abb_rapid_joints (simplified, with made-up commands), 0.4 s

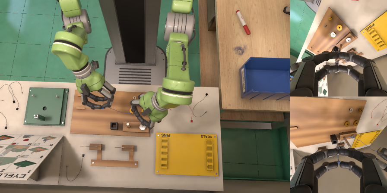R joints -15 -25 37 130 62 -136 -18, 414 -62 161, 49 32 -81, -9 94 32, 0, tips 18 -7 130, 18 7 130, -18 10 130, -18 -9 131. L joints -5 -31 91 65 90 -156 -55, 447 72 175, 9 -38 -92, 76 62 -18, 0, tips 18 6 130, 18 -7 130, -18 -6 130, -18 6 130. Torso joints 723. Base. Camera 595 89 976, -26 -1 -97, -3 100 0
T_ROB_R: MoveAbsJ [-14.5,-25.0,36.8,129.6,62.3,-135.7,-17.9], v10, fine, tool0;
T_ROB_R: g_MoveTo 0.0;
T_ROB_R: Set_thumb [18.4,-7.1,130.2];
T_ROB_R: Set_index [18.4,6.7,129.6];
T_ROB_R: Set_middle [-18.4,9.7,130.5];
T_ROB_R: Set_ring [-18.4,-9.2,130.5];
T_ROB_L: MoveAbsJ [-5.2,-31.4,91.1,65.5,90.5,-155.5,-54.7], v10, fine, tool0;
T_ROB_L: g_MoveTo 0.0;
T_ROB_L: Set_thumb [18.4,6.5,130.4];
T_ROB_L: Set_index [18.4,-6.6,130.4];
T_ROB_L: Set_middle [-18.4,-5.7,130.2];
T_ROB_L: Set_ring [-18.4,5.7,130.2];
Set_torso [722.5];
Set_base [0.0,0.0,0.0];

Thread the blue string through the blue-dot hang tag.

T_ROB_R: MoveAbsJ [-1.9,-26.7,43.1,126.4,80.0,-149.5,-14.0], v150, fine, tool0;
T_ROB_R: Set_thumb [18.4,-6.3,129.8];
T_ROB_R: Set_index [18.4,5.2,129.5];
T_ROB_R: Set_middle [-18.4,6.8,129.3];
T_ROB_R: Set_ring [-18.4,-6.3,129.4];
T_ROB_L: MoveAbsJ [-8.3,-18.9,84.6,59.1,94.4,-147.4,-41.7], v200, fine, tool0;
T_ROB_L: Set_thumb [18.4,0.1,126.4];
T_ROB_L: Set_index [18.4,3.2,124.4];
T_ROB_L: Set_middle [-18.4,4.4,124.4];
T_ROB_L: Set_ring [-18.4,-4.4,124.4];
Set_torso [723.4];
Set_base [0.1,0.0,0.0];
